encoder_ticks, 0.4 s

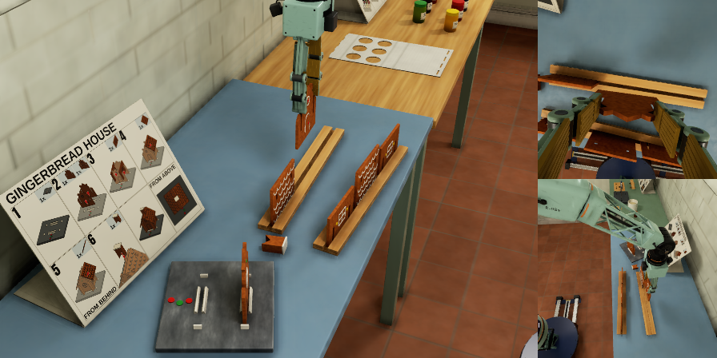R joints -10 40 89 0 51 7, 865 148 238, 1 0 -100, 5 -100 0, 81. Torso joints 155. Base. Camera 367 1457 993, 34 -74 -58, -91 -41 -1
1934,2499,3059,2049,2628,2131,81,155,0,0,2048

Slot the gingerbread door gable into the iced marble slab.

1873,2493,2987,2044,2710,1841,79,155,0,0,2048
